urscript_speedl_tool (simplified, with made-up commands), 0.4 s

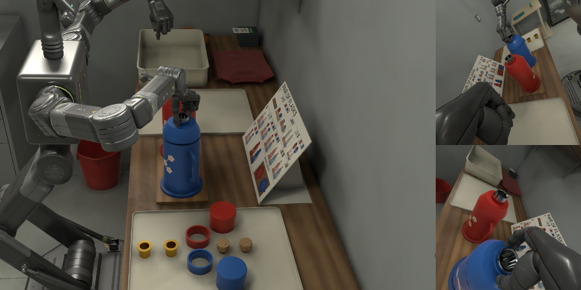R -82 884 1436, 0 100 0, 38 0 93, 50, tips 14 13 124, 24 79 125, 6 79 125, -10 43 56, -22 42 51. L -202 810 1922, 0 100 -1, -51 0 86, 0, tips 21 -44 81, 17 -46 124, 6 -43 74, -10 -40 67, -22 -38 60. Base. Camera 1181, 2 57 82, 100 -4 0

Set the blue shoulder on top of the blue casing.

right: speedl(in_tool([0.001, 0.001, 0.004, -0.01, 0.00, 1.52]), a=5)
right: rq_move(161)
right: set_thumb([0.000, 0.000, 0.000])
right: set_index([0.000, 0.000, 0.000])
right: set_middle([0.000, 0.000, 0.000])
right: set_ring([0.000, 0.000, 0.000])
right: set_little([0.000, 0.000, 0.000])
left: speedl(in_tool([-0.001, 0.000, 0.000, 0.00, 0.00, 0.00]), a=5)
left: rq_move(255)
left: set_thumb([0.000, 0.000, 0.000])
left: set_index([0.000, 0.000, 0.000])
left: set_middle([0.000, 0.000, 0.000])
left: set_ring([0.000, 0.000, 0.000])
left: set_little([0.000, 0.000, 0.000])
set_base([0.000, 0.000, 0.000])
